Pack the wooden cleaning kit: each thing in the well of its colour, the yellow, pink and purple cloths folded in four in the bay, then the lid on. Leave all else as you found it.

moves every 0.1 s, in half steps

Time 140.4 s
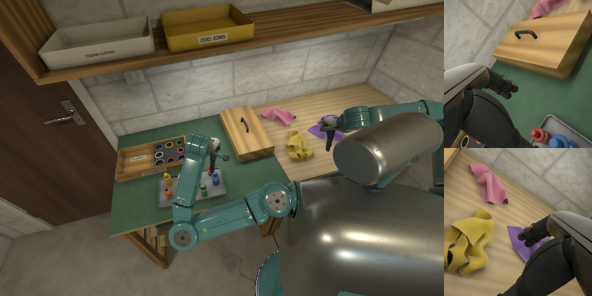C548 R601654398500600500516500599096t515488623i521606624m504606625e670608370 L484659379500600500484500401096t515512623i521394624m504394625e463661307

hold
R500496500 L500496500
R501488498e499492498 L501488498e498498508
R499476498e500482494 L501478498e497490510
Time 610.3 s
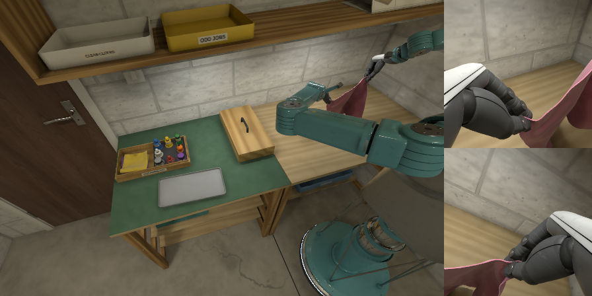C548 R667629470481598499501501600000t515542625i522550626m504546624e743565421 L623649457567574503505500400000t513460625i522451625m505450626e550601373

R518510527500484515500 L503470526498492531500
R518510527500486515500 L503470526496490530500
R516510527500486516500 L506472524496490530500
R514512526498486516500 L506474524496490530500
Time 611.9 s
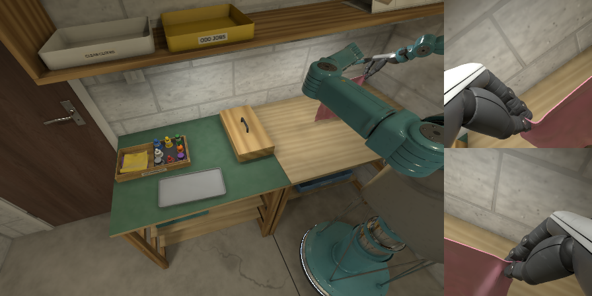C548 R674635485458590490475500597000t515542625i522550625m504546624e754577419 L624635471517598505525500403000t513460625i521451625m505451626e572582390

hold
R500500500500498500500
hold
hold
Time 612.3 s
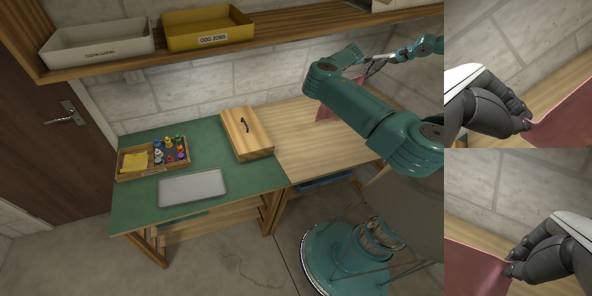C548 R674635484458590489474500597000t515542625i522550626m504546624e754578419 L624635471518598505525500403000t513460625i521451625m505451626e572582390

hold
L500500500
hold
hold
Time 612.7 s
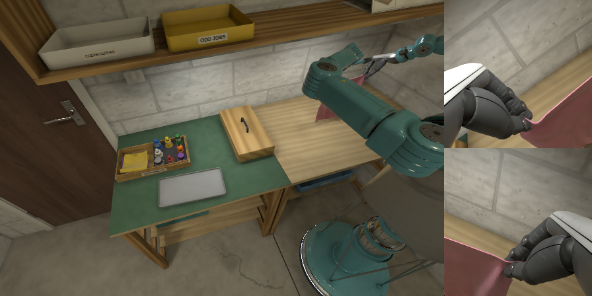C548 R674635484458590489474500597000t515542625i522550626m504546624e754578419 L624635471518598505525500403000t513460625i521451625m505451626e572582390

hold
hold
hold
hold
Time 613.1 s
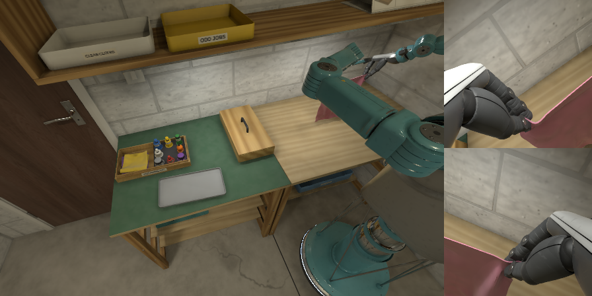C548 R674635484458590489474500597000t515542625i522550626m504546624e754578419 L624635471518598505525500403000t513460625i521451625m505451626e572582390

R499502498501500498500 L501504498
R500504494502500494500 L501506496
R500506492501500488500 L502510494
R500508492502500484500e491482502 L500514492
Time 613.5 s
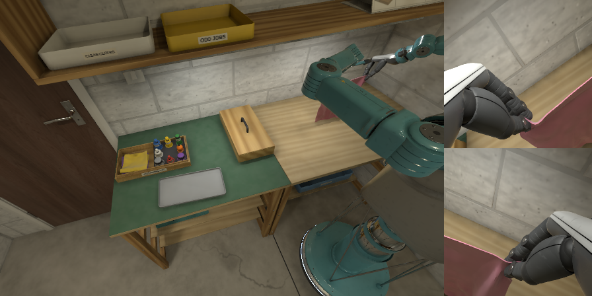C548 R674636483462592490475500597000t515542625i522550626m504546624e753577419 L624637470518598505525500403000t513460625i521451625m505451626e572583390

R499508489505498483500e489480503 L501516490501500498500
R501510490505498483500 L503516490e494502498
R501510490502500484500 L503514488499500498500e496498499
R501508488502500486500 L503512488
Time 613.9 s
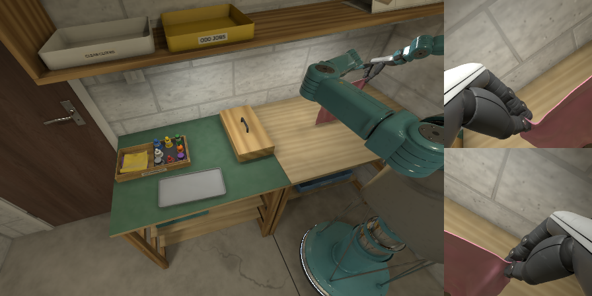C548 R674639481474596492474501597000t515542625i522550626m504546624e751574420 L625640468519598505525500403000t513460625i521451625m505451626e570583390

R503508482503500488500 L505514483501500498500
R504512476502500492500 L506516479
R507512473501500496500 L505514472
R508514469 L508514469
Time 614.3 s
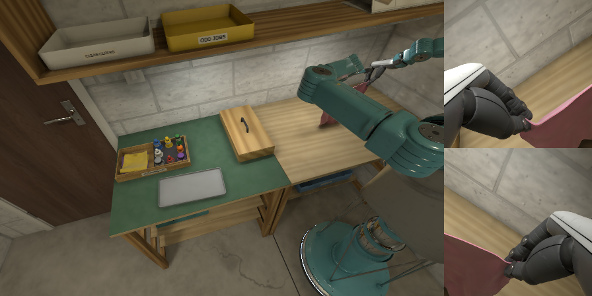C548 R676641477480598494474501597000t515542625i522550626m504546624e752573419 L626643464520598505525500403000t513460625i521451625m505451626e568585389

R509514467 L509512467
R509514467 L508512469
R508512469 L508512469
R508512469 L509512467
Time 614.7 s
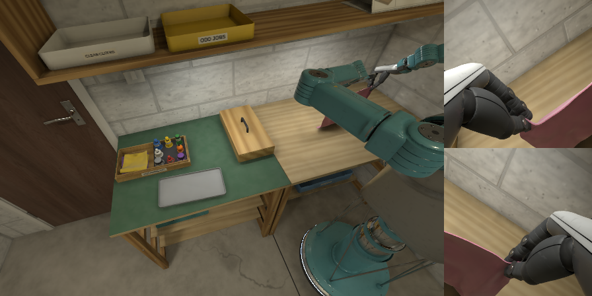C548 R678644470480598494474500597000t515542625i522550626m504546624e756575417 L628646457520598505525500403000t513460625i521451625m505451626e565586387

R507512467 L509512467
R507514467e515502492 L506514469e493500496
R508516469 L506516469
R508518469 L508518469
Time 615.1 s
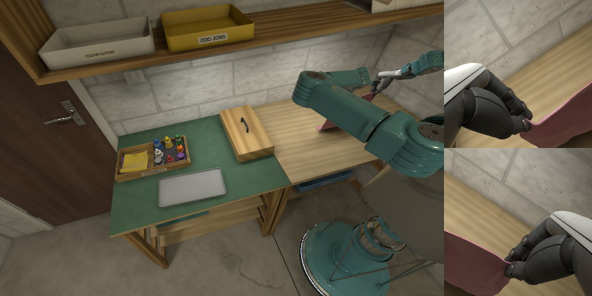C548 R679647463480598494474500597000t515542625i522550626m504546624e760576415 L629649450520598505525500403000t513460625i521451625m505451626e564587386

R509522467 L509522467
R508522469 L509522467
R508524469 L508522469
R506524469 L508524469
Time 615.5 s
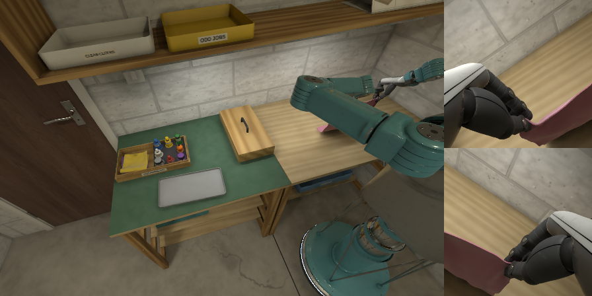C548 R681652456480598494474500597000t515542625i522550626m504546624e763579413 L631653443520598505525500403000t513460625i521451625m505451626e563590386

R508524469 L506526469
R508524469 L506524469e499510498
R508524469 L508524469e504508501
R508524469 L510524470
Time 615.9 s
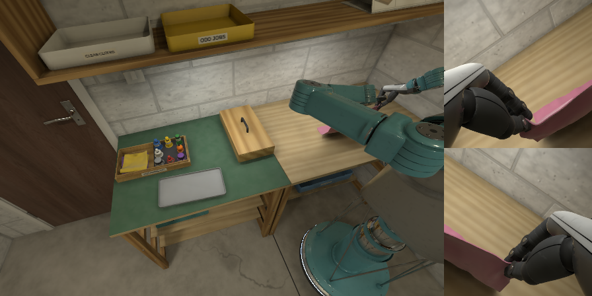C548 R683657449480598494474500597000t515542625i522550626m504546624e765583411 L633658436520598505525500403000t513460625i521451625m505451626e563593385

R508526469 L508524469
R506524469e508510494 L506524469
R506524469e508512494 L506524469
R508524469e508516492 L508524469
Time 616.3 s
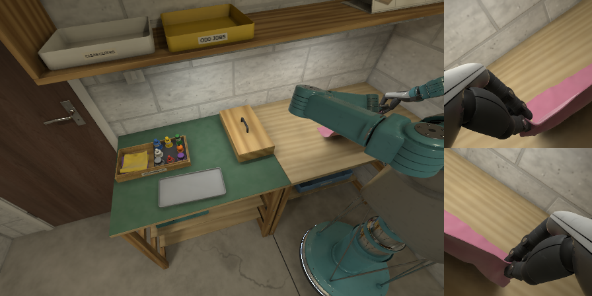C548 R685662443480598494474500597000t515542625i522550626m504546624e767586410 L635664429520598505525500403000t513460625i521451625m505451626e563597385

R508524469e508516492 L508524469
R508524471e506514493 L508522471
R506518477e503512495 L506518479
R504510486e503506497 L504510486
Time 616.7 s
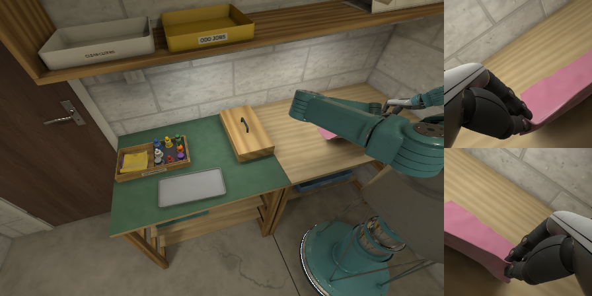C548 R686667437480598494474501597000t515542625i522550626m504546624e769589408 L636668424520598505525500403000t513460625i521451625m505451626e564601384

R502504494e498504499 L502504494
L501502498
hold
R500500500
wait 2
